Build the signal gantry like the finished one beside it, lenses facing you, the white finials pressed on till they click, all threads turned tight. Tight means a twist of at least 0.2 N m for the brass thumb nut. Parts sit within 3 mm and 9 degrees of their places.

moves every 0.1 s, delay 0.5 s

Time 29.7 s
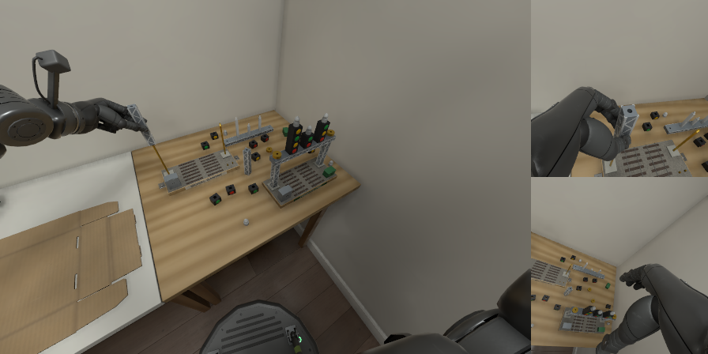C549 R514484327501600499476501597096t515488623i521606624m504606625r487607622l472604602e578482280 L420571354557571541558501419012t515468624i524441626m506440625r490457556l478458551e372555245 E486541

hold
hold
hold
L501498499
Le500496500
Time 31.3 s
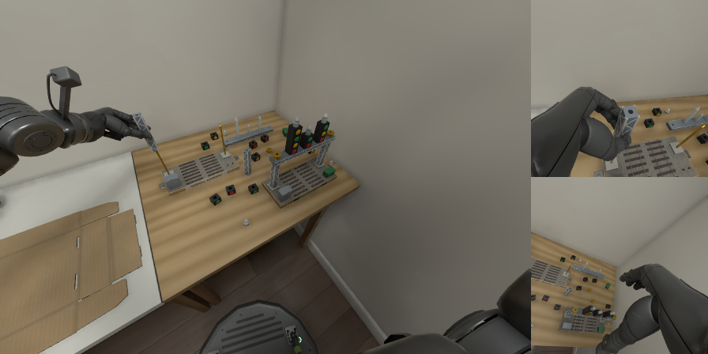C549 R514484327501600499476501597096t515488623i521606624m504606625r487607622l472604602e578482280 L420578354557571541558500419012t515468624i524441626m506440625r490457556l478458551e372557244 E486541

L502506499
hold
hold
L501499499
L501501499e499498500
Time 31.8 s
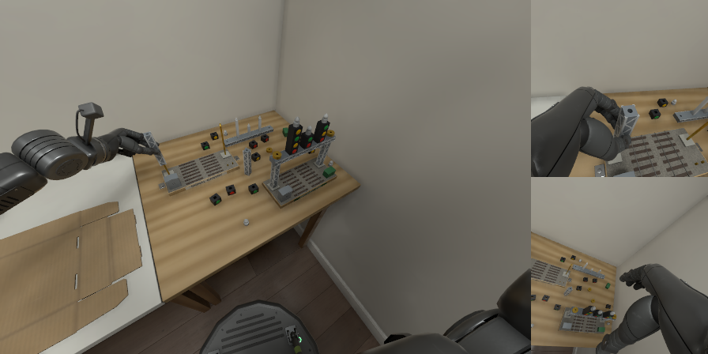C549 R514484327501600499476501597096t515488623i521606624m504606625r487607622l472604602e578482280 L420591354557571541558500419012t515468624i524441626m506440625r490457556l478458551e372563243 E486541

L501503499e499499500
L501504499e500501500
L501504499e500502499
L501504499e500501499
L501505499
L502504499
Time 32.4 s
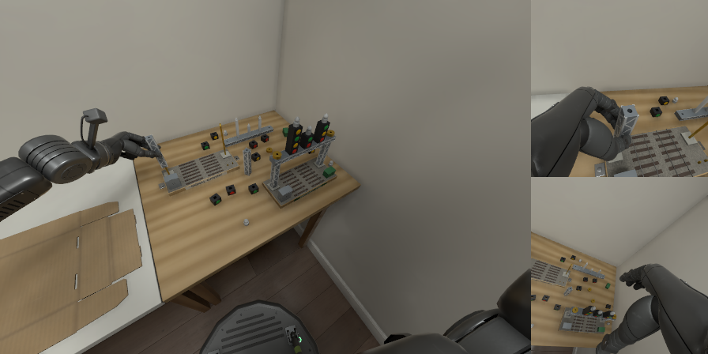C549 R514484327501600499476501597096t515488623i521606624m504606625r487607622l472604602e578482280 L420594354557571541558500419012t515468624i524441626m506440625r490457556l478458551e372563243 E486541

L502504499
L501504499
L501504499
L501504499
L502504499
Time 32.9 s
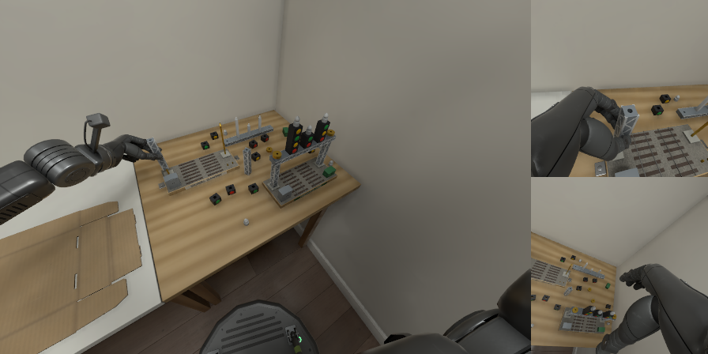C549 R514484327501600499476501597096t515488623i521606624m504606625r487607622l472604602e578482279 L420596354557571541558500419012t515468624i524441626m506440625r490457556l478458551e372563243 E486541

L501505499
L501504499
L501504499
L501504499t502478493
L501505499
